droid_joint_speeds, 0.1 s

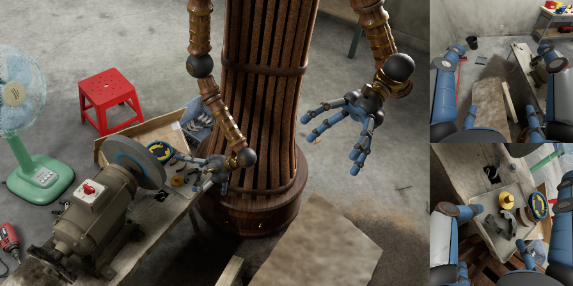R joints -84 -5 35 59 -20 -94 -123, 288 -224 477, -10 -70 -71, -99 8 6, 111, tips 0 -66 179, 144 0 159, 1 65 179, -146 0 157. L joints 80 31 -74 134 57 -75 129, 642 195 1145, 66 -56 -50, -13 -74 66, 195, tips 0 110 179, 110 0 179, 0 -110 179, -110 0 179. Torso joints 417. Base. Camera 1488 -30 2021, -67 -7 -74, -14 99 3

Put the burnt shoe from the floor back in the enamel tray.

[0.07, 0.14, 0.10, -0.28, -0.16, 0.19, -0.02, 0.43, 0.000, 0.000, 0.000, 0.000, 0.000, 0.000, 0.000, 0.000, 0.000, 0.000, 0.000, 0.000, 0.00, 0.00, 0.00, 0.00, 0.00, 0.00, 0.00, 0.00, 0.000, 0.000, 0.000, 0.000, 0.000, 0.000, 0.000, 0.000, 0.000, 0.000, 0.000, 0.000, 0.000, 0.000, 0.000, 0.00]
